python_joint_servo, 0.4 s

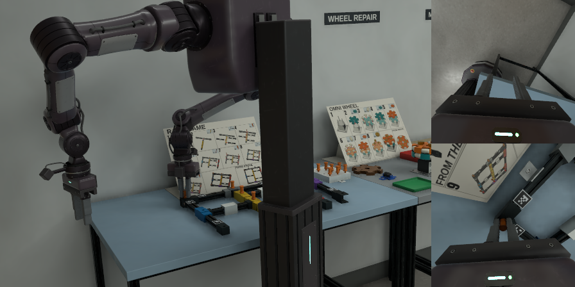R joints 39 28 -74 73 -62 -37 9, 420 -126 47, 0 0 -100, -94 -35 0, 15. L joints 57 85 -99 111 -50 -17 10, 300 395 151, 0 0 -100, 98 -17 0, 44. Torso joints 900. Base. Camera -786 1098 602, 63 -74 -21, -77 -64 -6
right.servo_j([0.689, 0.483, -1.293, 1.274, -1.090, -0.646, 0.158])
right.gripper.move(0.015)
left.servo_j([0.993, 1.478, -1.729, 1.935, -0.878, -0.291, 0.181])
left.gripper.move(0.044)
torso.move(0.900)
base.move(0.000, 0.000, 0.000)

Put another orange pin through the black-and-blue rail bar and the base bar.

right.servo_j([0.688, 0.485, -1.294, 1.277, -1.090, -0.647, 0.160])
right.gripper.move(0.027)
left.servo_j([0.993, 1.479, -1.729, 1.935, -0.878, -0.291, 0.181])
